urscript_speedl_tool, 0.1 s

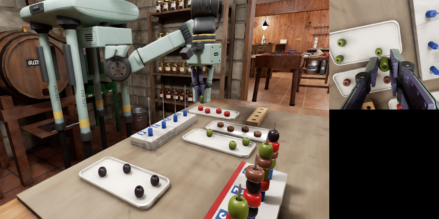R 110 142 594, 1 100 0, -66 1 75, 17. Base. Camera 291, -1 29 96, 100 3 0

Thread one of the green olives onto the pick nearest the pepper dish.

speedl(in_tool([-0.094, 0.199, -0.079, 0.00, 0.00, 0.00]), a=5)
rq_move(223)
set_base([0.000, 0.000, 0.00])
